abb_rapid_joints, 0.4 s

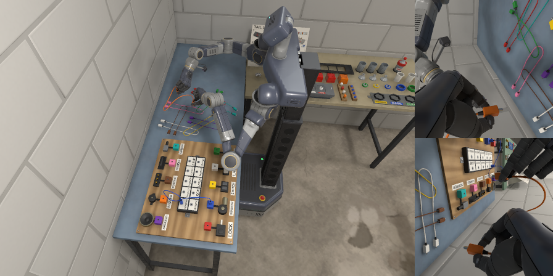R joints 39 74 -75 93 89 -55 -78, 555 -32 238, 66 18 -72, -33 94 -6, 2, tips 15 33 124, 16 56 125, 7 45 63, -11 43 56, -22 42 51. L joints 53 55 -71 127 60 -67 -53, 446 65 253, 74 -8 -67, 10 99 0, 2, tips 15 -34 124, 16 -57 125, 6 -45 62, -10 -43 56, -22 -42 51. Torso joints 648. Base. Camera 239 1108 1289, 8 -61 -79, -99 -12 0
T_ROB_R: MoveAbsJ [38.9,74.0,-74.8,93.2,88.6,-55.3,-78.4], vmax, fine, tool0;
T_ROB_R: g_MoveTo 2.4;
T_ROB_R: Set_thumb [15.0,33.1,123.8];
T_ROB_R: Set_index [16.0,56.4,125.2];
T_ROB_R: Set_middle [6.6,44.6,63.1];
T_ROB_R: Set_ring [-10.5,42.5,55.6];
T_ROB_R: Set_little [-22.2,41.9,50.8];
T_ROB_L: MoveAbsJ [53.3,54.7,-70.7,126.7,60.2,-67.2,-53.2], vmax, fine, tool0;
T_ROB_L: g_MoveTo 2.4;
T_ROB_L: Set_thumb [14.7,-33.9,123.9];
T_ROB_L: Set_index [15.9,-57.1,125.2];
T_ROB_L: Set_middle [6.4,-45.4,62.5];
T_ROB_L: Set_ring [-9.9,-43.3,55.6];
T_ROB_L: Set_little [-21.8,-41.8,50.6];
Set_torso [648.4];
Set_base [0.0,0.0,0.0];

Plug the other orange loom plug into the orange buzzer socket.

T_ROB_R: MoveAbsJ [39.3,73.8,-74.7,93.1,88.8,-55.5,-79.0], vmax, fine, tool0;
T_ROB_R: g_MoveTo 0.0;
T_ROB_R: Set_thumb [16.8,51.0,117.5];
T_ROB_R: Set_index [18.8,39.9,118.2];
T_ROB_R: Set_ring [-10.7,42.8,55.3];
T_ROB_R: Set_little [-21.5,41.0,51.3];
T_ROB_L: MoveAbsJ [52.7,54.8,-70.5,126.6,59.9,-67.3,-52.7], vmax, fine, tool0;
T_ROB_L: g_MoveTo 0.0;
T_ROB_L: Set_thumb [17.0,-51.6,118.0];
T_ROB_L: Set_index [19.3,-39.7,118.2];
T_ROB_L: Set_middle [6.4,-45.4,62.4];
T_ROB_L: Set_ring [-10.0,-43.5,55.5];
T_ROB_L: Set_little [-21.1,-41.0,51.2];
